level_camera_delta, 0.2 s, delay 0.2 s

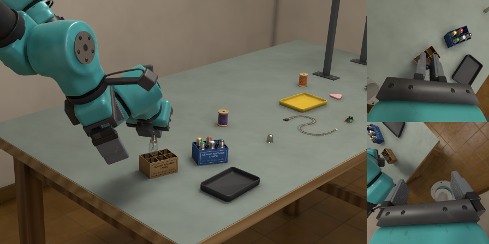R -103 429 958, 36 88 30, 16 26 -95, 94. L -45 555 1288, 16 72 67, 97 -1 -23, 13. Camera 675, 1 39 92, 100 -4 0

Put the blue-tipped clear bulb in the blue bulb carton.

L559471541501512500496
